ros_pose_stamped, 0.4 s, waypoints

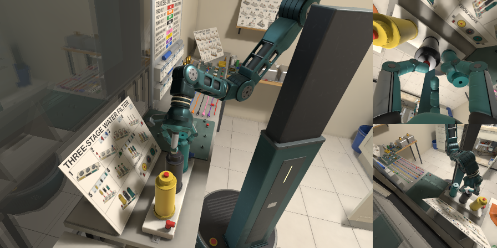R -94 478 206, 0 0 -100, 90 -44 0, 28, tips 0 -22 135, 19 11 137, -20 11 137. Base. Camera -634 664 697, 77 -30 -56, -31 -95 9
pose: {position: {x: -0.0941, y: 0.4784, z: 0.2064}, orientation: {x: -0.850, y: -0.528, z: -0.001, w: 0.000}}
gripper: {position: 0.0278}
thumb: {thumb_x: 0.0000, thumb_y: -0.0218, thumb_z: 0.1353}
index: {index_x: 0.0192, index_y: 0.0111, index_z: 0.1367}
middle: {middle_x: -0.0197, middle_y: 0.0113, middle_z: 0.1370}
base: {forward: 0.0000, left: 0.0000, turn_left: 0.000}

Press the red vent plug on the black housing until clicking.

pose: {position: {x: -0.0941, y: 0.4778, z: 0.1932}, orientation: {x: -0.850, y: -0.527, z: -0.002, w: -0.001}}
gripper: {position: 0.0282}
thumb: {thumb_x: 0.0000, thumb_y: -0.0228, thumb_z: 0.1370}
index: {index_x: 0.0197, index_y: 0.0111, index_z: 0.1366}
middle: {middle_x: -0.0192, middle_y: 0.0116, middle_z: 0.1368}
base: {forward: 0.0001, left: 0.0000, turn_left: 0.000}
